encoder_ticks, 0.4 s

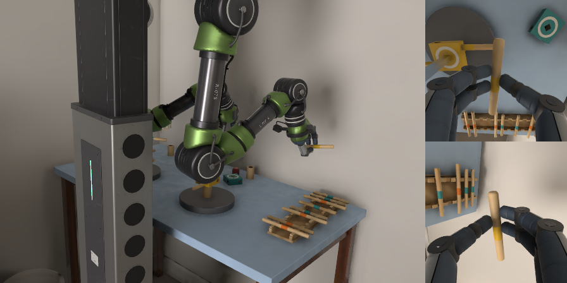R joints 7 -15 140 -4 -109 -27, 460 -242 248, 80 13 -59, 53 31 79, 8, tips 0 -12 144, 12 12 146, -12 12 146. L joints -38 -12 134 -24 -91 -144, 363 53 192, -1 -3 -100, 100 8 -1, 7, tips 0 11 144, 12 -13 145, -12 -12 146. Torso joints 678. Base. Camera -593 -967 582, 63 73 -26, 76 -65 4
2127,1876,3647,2004,806,1741,8,0,-12,144,12,12,146,-12,12,146,1616,1916,3572,1770,1017,409,7,0,11,144,12,-13,145,-12,-12,146,678,0,0,2048

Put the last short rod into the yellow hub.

2077,1874,3657,1947,831,1403,0,0,-6,142,12,6,144,-12,7,144,1767,1775,3641,1864,1102,393,0,0,4,141,12,-5,143,-12,-4,143,678,0,0,2048
